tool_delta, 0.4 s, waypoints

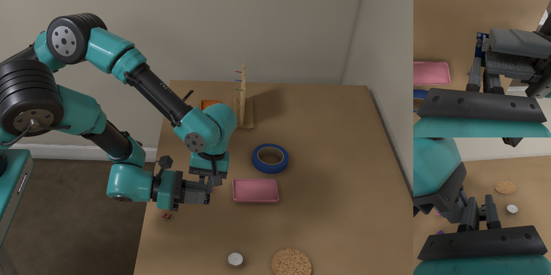R -11 845 768, 99 12 -6, -4 -12 -99, 15. L 0 863 810, -13 98 -16, -99 -12 8, 9. Camera 984, 0 65 76, 100 0 0

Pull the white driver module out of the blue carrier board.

R507500500500499496486 L500500500500500500491
